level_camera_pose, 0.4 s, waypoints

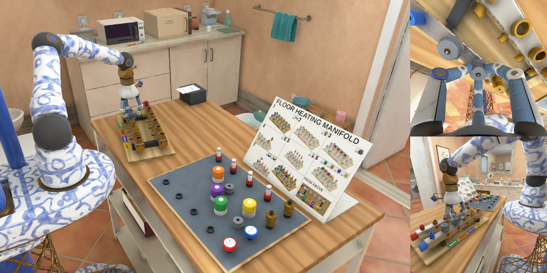R -338 696 1338, -1 100 0, 54 1 -84, 27, tips 0 -22 146, 18 11 146, -19 10 146. Base. Camera 801, 1 52 85, 100 -1 0
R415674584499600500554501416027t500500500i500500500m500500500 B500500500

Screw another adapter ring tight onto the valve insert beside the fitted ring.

R416675584499600500468500405012t500515493i482490490m520490489
